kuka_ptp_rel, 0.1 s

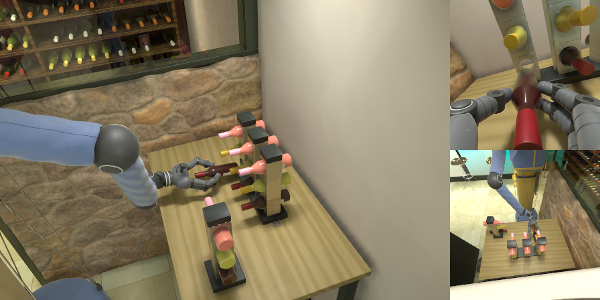R joints 73 13 -147 84 56 -68 -158, 895 -15 76, 97 11 -22, 2 -93 -36, 38, tips 0 -30 176, 15 30 178, -15 30 178. Torso joints 925. Base. Camera 693 -1069 1010, 19 77 -61, 95 -30 -8

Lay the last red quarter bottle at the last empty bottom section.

PTP_REL {A1 0.00, A2 0.02, A3 0.09, A4 -0.03, A5 -0.14, A6 0.04, A7 0.05}
GRIP(23.1)
